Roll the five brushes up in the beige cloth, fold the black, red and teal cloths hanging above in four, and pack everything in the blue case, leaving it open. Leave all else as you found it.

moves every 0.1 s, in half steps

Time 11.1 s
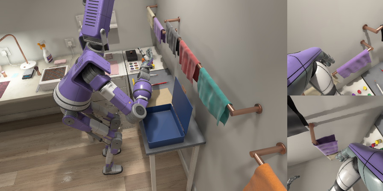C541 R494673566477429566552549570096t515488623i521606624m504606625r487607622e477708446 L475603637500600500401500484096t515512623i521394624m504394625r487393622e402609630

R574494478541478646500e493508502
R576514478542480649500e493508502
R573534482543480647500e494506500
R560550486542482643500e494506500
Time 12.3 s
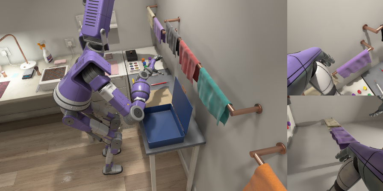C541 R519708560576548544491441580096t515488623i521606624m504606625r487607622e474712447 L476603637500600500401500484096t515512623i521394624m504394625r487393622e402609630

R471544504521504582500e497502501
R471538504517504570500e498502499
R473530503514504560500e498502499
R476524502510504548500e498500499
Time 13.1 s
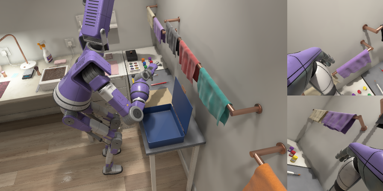C541 R508719562532579553540438568096t515488623i521606624m504606625r487607622e472713447 L476603637500600500401500484096t515512623i521394624m504394625r487393622e402609630

hold
hold
hold
Ri499500500m500496500
Ri498500500m500476497r500484501
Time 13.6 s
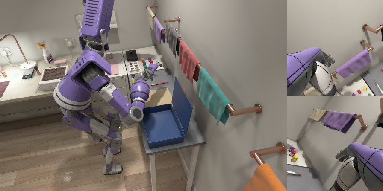C541 R508719562531579553540438568096t515488623i521606624m504605625r487607622e472713447 L476603637500600500401500484096t515512623i521394624m504394625r487393622e402609630

Ri496500500m501450480r500456492
Ri495500500m502447457r502439465
Rm502468458r503455448
Rm501489476
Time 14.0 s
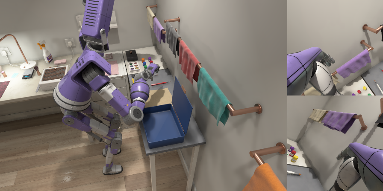C541 R508719562531579553540438568072t515488623i516604624m506546585r489542587e472713447 L476603637500600500401500484096t515512623i521394624m504394625r487393622e402609630

hold
Rm500499495r500500494
Rt500501500i500498500r500501496
R503500499499502502500t500507501i500493501 L503506499
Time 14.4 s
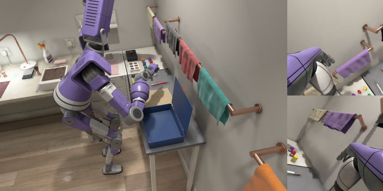C541 R508719562531579553540438568070t515488623i515602625m506543575r490540567e472713447 L476603637500600500401500484096t515512623i521394624m504394625r487393622e402609630

R503502497497504501500t500512501i500489500 L504516495500502500500
R509506493494508504500t500513500i500493499 L509534493500504500500
R514512490494512506500t500512495i500495497 L512548490500506500500
R520514486490516509500t500512488i500493490 L518564485500508500500
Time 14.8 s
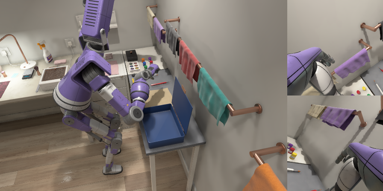C541 R510721560532581549545442567048t515504623i515590625m506543575r490540566e472713447 L477609635500600501401500487096t515512623i521394624m504394625r487393622e401612633

R523518483490520511500t501512484i501488482 L519574481500510500500
R528518480487522512500t501510488i501490485 L522580480500510500500
R528520482487522512500t501511494i501491493 L522580480498510499500
R526518482487522512500t501509498i501490499 L522582480498510499500
